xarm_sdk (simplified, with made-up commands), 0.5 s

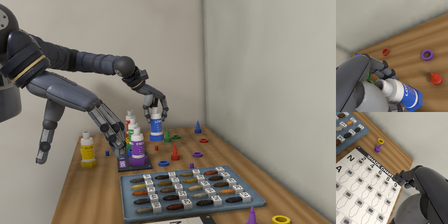R 406 -315 238, 0 0 -100, 96 30 0, 96, tips 15 -12 123, 21 106 124, 4 106 125, -13 107 122, -28 104 102. L 472 400 144, 1 0 -100, -82 -58 -1, 34, tips 15 -20 124, 24 -69 125, 6 -69 125, -10 -42 56, -22 -41 51. Base. Camera 573 -849 395, -5 98 -18, 100 4 -5
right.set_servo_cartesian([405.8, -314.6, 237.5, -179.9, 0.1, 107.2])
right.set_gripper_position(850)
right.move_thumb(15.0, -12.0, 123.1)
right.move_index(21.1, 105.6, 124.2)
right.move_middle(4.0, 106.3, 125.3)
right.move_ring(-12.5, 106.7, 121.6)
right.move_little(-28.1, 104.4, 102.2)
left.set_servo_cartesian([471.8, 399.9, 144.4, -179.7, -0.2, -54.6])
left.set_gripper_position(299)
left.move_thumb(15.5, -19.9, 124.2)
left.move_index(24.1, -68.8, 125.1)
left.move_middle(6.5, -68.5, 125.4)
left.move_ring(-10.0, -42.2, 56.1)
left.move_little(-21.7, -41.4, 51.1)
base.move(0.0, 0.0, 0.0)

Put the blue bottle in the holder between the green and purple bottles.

right.set_servo_cartesian([405.8, -314.7, 237.5, -179.9, 0.1, 107.2])
left.set_servo_cartesian([394.9, 406.0, 122.1, -180.3, -0.1, -50.9])
left.set_gripper_position(171)
left.move_thumb(17.1, -43.5, 118.3)
left.move_index(22.6, -58.3, 122.4)
left.move_middle(6.0, -55.8, 120.6)
left.move_ring(-10.4, -41.7, 56.7)
left.move_little(-21.3, -41.4, 51.0)
